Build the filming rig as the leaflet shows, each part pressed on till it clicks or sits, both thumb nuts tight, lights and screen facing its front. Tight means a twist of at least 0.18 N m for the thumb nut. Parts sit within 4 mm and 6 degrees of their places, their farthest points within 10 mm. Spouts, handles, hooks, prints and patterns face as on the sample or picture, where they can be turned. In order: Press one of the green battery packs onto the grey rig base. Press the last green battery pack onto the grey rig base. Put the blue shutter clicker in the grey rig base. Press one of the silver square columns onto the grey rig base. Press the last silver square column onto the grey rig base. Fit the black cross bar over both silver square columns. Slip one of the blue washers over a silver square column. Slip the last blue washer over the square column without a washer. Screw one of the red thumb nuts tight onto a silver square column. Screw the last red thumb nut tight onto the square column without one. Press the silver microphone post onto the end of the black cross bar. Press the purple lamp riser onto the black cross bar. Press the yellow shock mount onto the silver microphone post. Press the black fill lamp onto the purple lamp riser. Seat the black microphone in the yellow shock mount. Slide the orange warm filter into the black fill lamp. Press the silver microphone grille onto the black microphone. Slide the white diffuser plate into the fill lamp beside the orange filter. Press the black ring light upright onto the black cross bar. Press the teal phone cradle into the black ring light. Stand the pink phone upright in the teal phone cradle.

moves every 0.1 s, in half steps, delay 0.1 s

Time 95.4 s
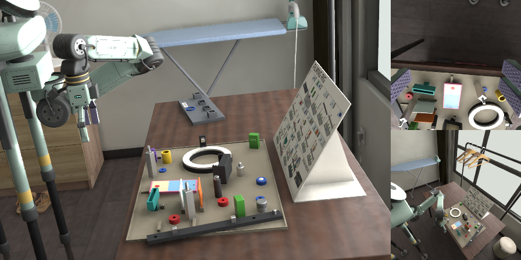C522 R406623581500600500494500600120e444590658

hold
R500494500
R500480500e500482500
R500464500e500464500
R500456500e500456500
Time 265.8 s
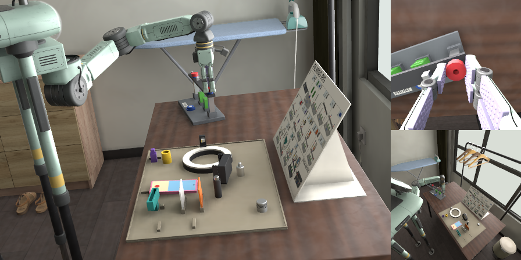C522 R492641715500600500481500402028e408595745

R501502502500606500500
R501502502502606499500
R500502500502606499500
R500502500502604499500e497488499
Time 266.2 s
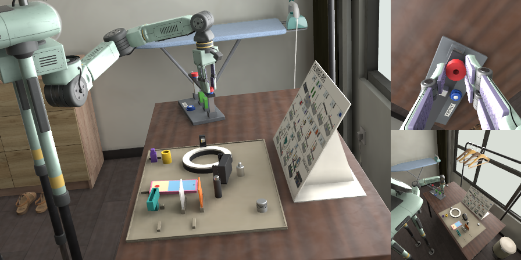C522 R492641715500600500415500447028e409596745

R501502502502608499500
R501500502502608499500
R501500502500606500500
R501500502500604500500e496492500
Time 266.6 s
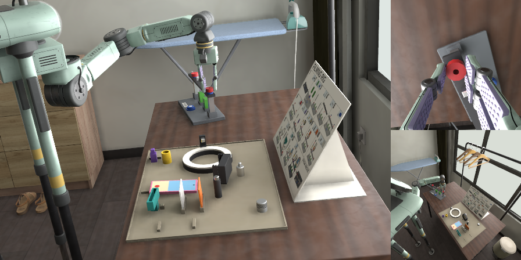C522 R492641715500600500403500525028e409596745

R501500502501608497500e493480498
R501500502499606498500
R501500502500606500500
R501500502500600500500
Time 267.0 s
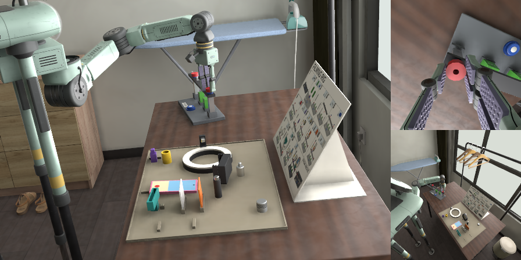C522 R492641715500600500451500587028e409595745

R501500502499582498500
R501500502500562500510
R501500502500534500508
hold
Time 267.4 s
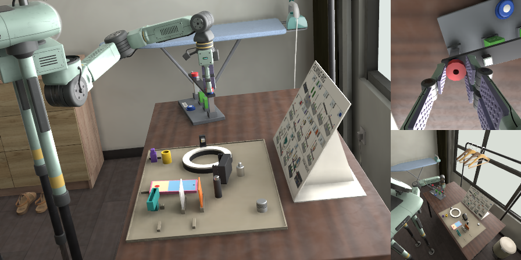C522 R492641715500600500511500599028e409598746

hold
hold
hold
hold
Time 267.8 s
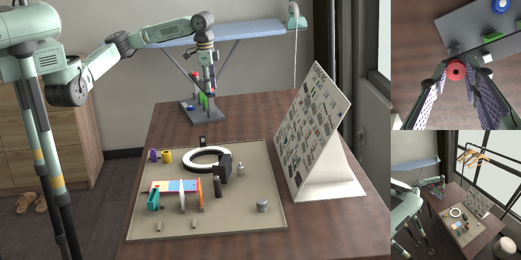C522 R492641715500600500516500599029e409598746

hold
hold
hold
R499500498500456500500
R500500500500410500500
